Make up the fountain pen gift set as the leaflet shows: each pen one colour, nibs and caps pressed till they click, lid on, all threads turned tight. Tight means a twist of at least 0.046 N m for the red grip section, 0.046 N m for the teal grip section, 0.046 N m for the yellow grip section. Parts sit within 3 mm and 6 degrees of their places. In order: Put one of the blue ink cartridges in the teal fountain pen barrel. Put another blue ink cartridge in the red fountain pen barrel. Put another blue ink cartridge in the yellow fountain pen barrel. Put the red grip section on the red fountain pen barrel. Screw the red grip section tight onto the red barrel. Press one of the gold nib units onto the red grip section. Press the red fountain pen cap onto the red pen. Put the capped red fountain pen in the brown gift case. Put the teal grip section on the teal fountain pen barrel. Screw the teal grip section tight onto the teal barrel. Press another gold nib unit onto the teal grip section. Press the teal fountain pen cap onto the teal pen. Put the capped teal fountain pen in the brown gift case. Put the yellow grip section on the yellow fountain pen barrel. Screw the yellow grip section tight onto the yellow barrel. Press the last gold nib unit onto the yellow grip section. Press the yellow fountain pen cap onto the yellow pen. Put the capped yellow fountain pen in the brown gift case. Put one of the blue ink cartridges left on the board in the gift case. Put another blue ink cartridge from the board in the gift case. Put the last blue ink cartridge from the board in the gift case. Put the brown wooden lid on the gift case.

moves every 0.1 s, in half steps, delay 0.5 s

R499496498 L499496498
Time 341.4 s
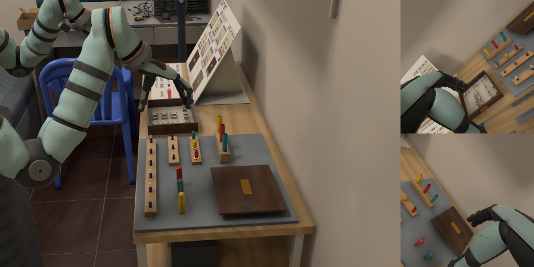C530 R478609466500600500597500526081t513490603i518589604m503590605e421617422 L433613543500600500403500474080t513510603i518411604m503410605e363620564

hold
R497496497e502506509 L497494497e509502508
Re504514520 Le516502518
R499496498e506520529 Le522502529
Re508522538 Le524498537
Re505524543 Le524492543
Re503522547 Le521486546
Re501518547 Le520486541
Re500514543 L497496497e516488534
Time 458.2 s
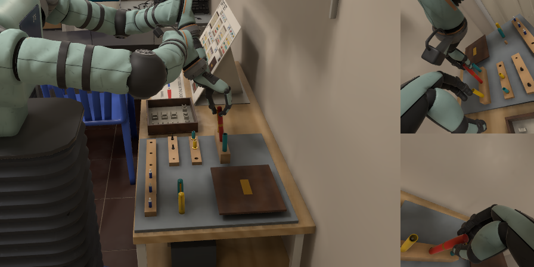C530 R509635515508600502590494456013t513524604i521551605m506547604e469585452 L494628549500600500442500582043t513489604i520433605m505433605e431606616

R525488379554466496500 L502506414548488454500e551514415
R523494383554466496500 L503508411551486451500e554516393
R522502394553470494500 L505510411552486450500
R521506408547472494500 L507510413554486449500
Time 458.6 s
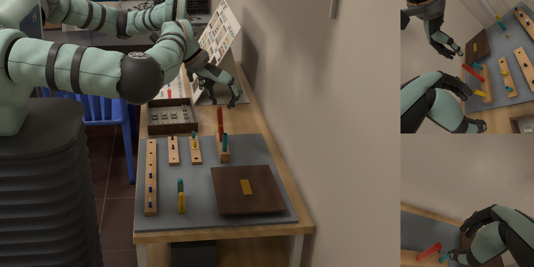C530 R512626503508597524594500466030t513518604i521560605m506560605e465584428 L495629542514598516439496579043t513489604i520433605m505433605e435606611

R520504419540478495500 L507512413552486447500
R520502431533484495500 L508514417551486449500
R515502447526488496500 L511518433548488454500
R510502465520490496500 L516522454541490459500
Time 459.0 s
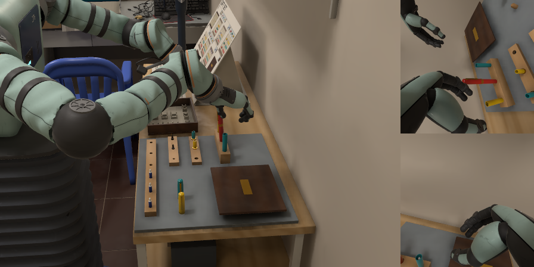C530 R517625479501579561600505492030t512518604i520560605m506560606e446589397 L497631524542575551429492570043t513489604i520433605m505433605e446609588

R503500485511494498500 L524526498526494475500e499488456
L529528533511498491500
R497496505 L526524543
L519516534
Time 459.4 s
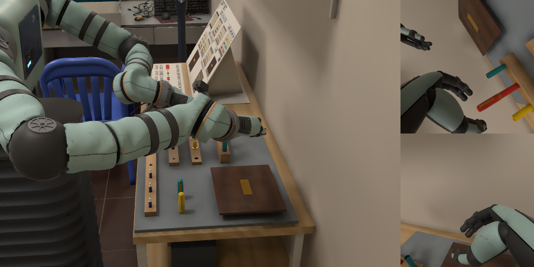C530 R521626464494561579600502507030t512518605i520560605m506560606e437593390 L500633506555530578419497559043t513489604i520433605m505433605e447613559

L507506518
hold
L497498500
hold
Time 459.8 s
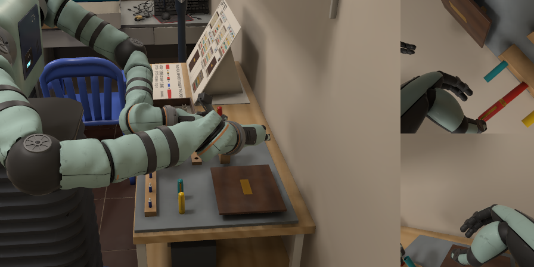C530 R521626462492557582600501509030t512518605i520560605m506560606e436596390 L506639509556513582417500556043t513489604i520433605m505433605e447611556

hold
hold
R497496505 L498496504
R497496505 L497496505
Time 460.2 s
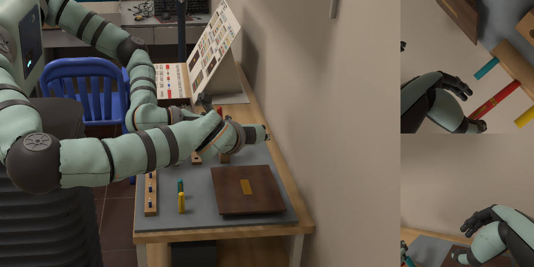C530 R521626462492557582600501509030t512518604i520560605m506560606e436596390 L508640511556514582417500556043t513489604i520433605m505433605e448611557

R497496505 L497496505
hold
hold
hold
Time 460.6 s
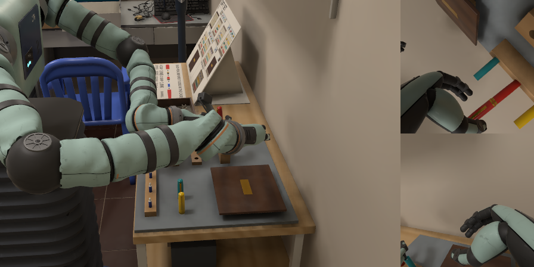C530 R521626462492557582600501509030t512518605i520560605m506560606e436596390 L508640512556514582417500556043t513489604i520433605m505433605e448611557

L497502505505500490500t500495500i500505500m500505500
L495506510511500482500
L498504510510500487500t500495500i500505500
L502500511t500496500i500505500m500505500
L503498513t500496500i500505500m500505500
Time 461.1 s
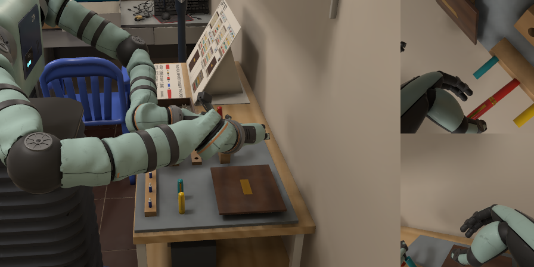C530 R521626463492557582600501509030t512518605i520560605m506560606e436596390 L508640512556514582417500556043t513489604i520433605m505433605e448611558

L503498510t500496500i500505500
L502496509t500496500i500505500m500505500
L502496509t500496500i500505500m500505500
Lt500496500i500505500
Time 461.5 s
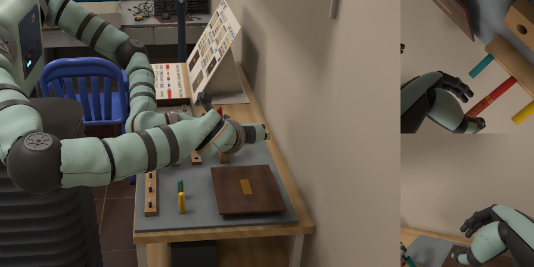C530 R521626463492557582600501509030t512518605i520560605m506560606e436596390 L508641514556504582417503556034t513484604i520438605m505437605e447612558

Lt500495500i500505500m500505500
Lt500495500i500505500m500505500
Lt500495500i500505500m500505500
Lt500495500i500505500m500505500
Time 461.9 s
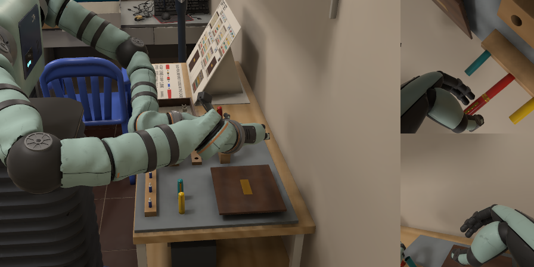C530 R521626463492557582600501509030t512518605i520560605m506560606e436596390 L509641516556504582417503556024t513480605i520444605m505443605e447612559

Lt500499500i500501500m500505500
Lt500496499i500502499m500501499
Lt501490497i499505498m500503498
Lt501484495i499508497m500505497
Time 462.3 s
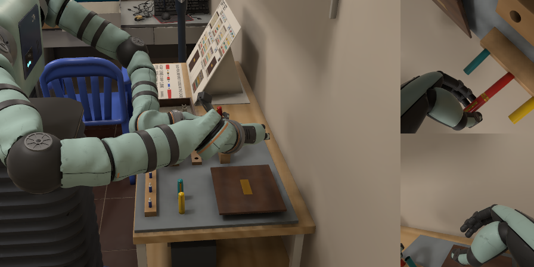C530 R521626463492557582600501509030t512518605i520560605m506560606e436596390 L509641516556504582417503556013t513475605i520449606m505449605e447612559

Lt501484495i498508497m500506497
Li498509497m499507497
hold
hold
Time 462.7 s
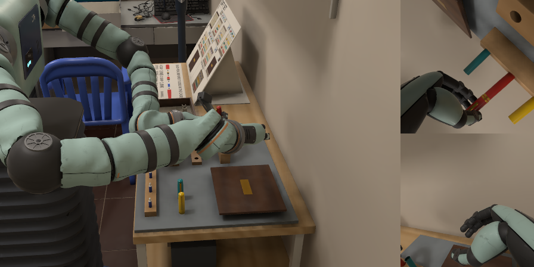C530 R521626463492557582600501509030t512518605i520560605m506560606e436596390 L509641516556504582417503556011t513474605i520451606m505451606e447612559

hold
hold
hold
L496496501
hold
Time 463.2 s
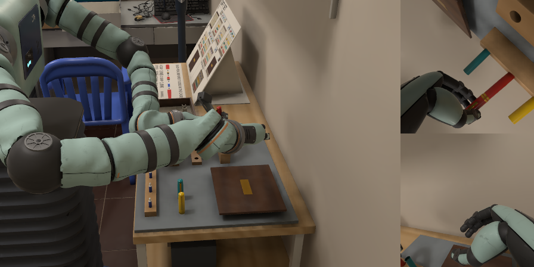C530 R521626463492557582600501509030t512518605i520560605m506560606e436596390 L509641516556504582417503556008t513472605i520451606m505451605e447612559

hold
Le505490493
Le517466486
Le526444478
L497496500e525434468
Le521430461
Le515428453
